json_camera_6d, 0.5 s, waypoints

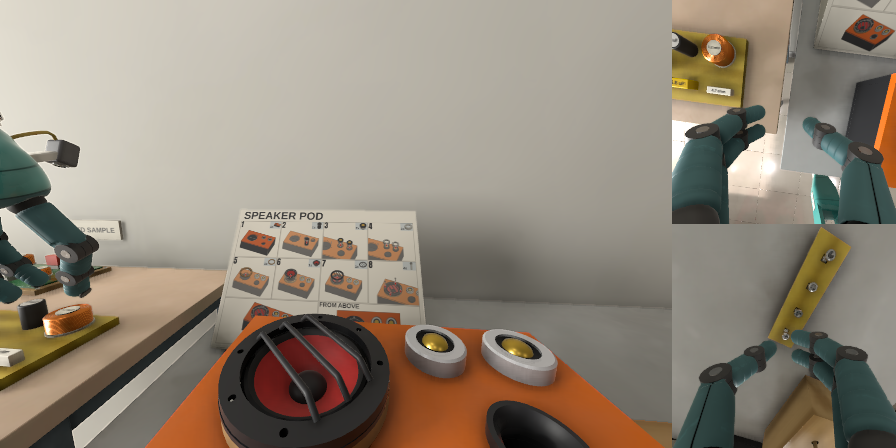R 544 193 268, -1 99 17, 40 16 -90, 15, tips 0 -17 146, 12 16 147, -12 16 146. L -297 59 230, -3 90 44, 100 4 -1, 40, tips 0 29 146, 12 -28 147, -12 -28 147. Base. Camera 293, 0 -99 -15
{"right": {"position": [0.544, 0.193, 0.268], "rotation": [0.914, -0.062, 0.400, 0.405, 0.156, -0.901], "gripper": 0.015, "thumb": [0.000, -0.017, 0.146], "index": [0.012, 0.016, 0.147], "middle": [-0.012, 0.016, 0.146]}, "left": {"position": [-0.297, 0.059, 0.230], "rotation": [0.024, -0.439, 0.898, 0.999, 0.041, -0.006], "gripper": 0.040, "thumb": [0.000, 0.029, 0.146], "index": [0.012, -0.028, 0.147], "middle": [-0.012, -0.028, 0.147]}, "base": [0.000, 0.000, 0.000]}

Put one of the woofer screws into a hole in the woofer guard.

{"right": {"position": [0.544, 0.212, 0.272], "rotation": [0.914, -0.062, 0.400, 0.405, 0.154, -0.901], "gripper": 0.015, "thumb": [0.000, -0.017, 0.146], "index": [0.012, 0.015, 0.147], "middle": [-0.012, 0.016, 0.146]}, "left": {"position": [-0.297, 0.059, 0.230], "rotation": [0.024, -0.438, 0.899, 0.999, 0.041, -0.006], "gripper": 0.040, "thumb": [0.000, 0.028, 0.146], "index": [0.012, -0.028, 0.147], "middle": [-0.012, -0.028, 0.147]}, "base": [0.000, 0.000, 0.000]}
